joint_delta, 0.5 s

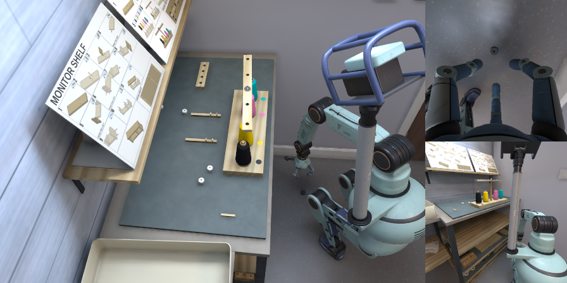R joints -1 82 77 -1 13 80, 399 6 187, -12 0 -99, 20 -98 -2, 56, tips 0 -36 146, 30 18 146, -32 18 146. Torso joints 12. Base. Camera -405 949 2053, 55 -27 -79, -52 -85 -8

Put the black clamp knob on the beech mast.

R503606448492389503495t500502500i499499500m502498501 B500500500
